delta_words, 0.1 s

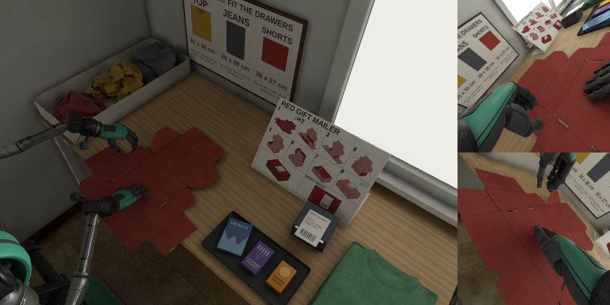R -368 1084 657, 0 100 1, 35 -1 94, 30, tips 55 104 74, 27 144 96, 4 153 102, -17 145 97, -40 123 85. L -380 991 869, 19 98 5, -94 20 -27, 27, tips 15 -26 124, 21 -68 126, 4 -68 126, -12 -68 121, -27 -70 109. Base. Camera 1854, 1 76 65, 100 -1 0

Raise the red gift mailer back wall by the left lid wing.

R left 2 down 8 near 3 tipnear 2 tipleft 1 close 15t500500500i500501499m502487512r500500500l500500500 L right 2 up 4 away 12 tipnear 6 ccw 8 tipright 2 close 1t500500500i500500500m500500500r500500500l500500500 B500500500
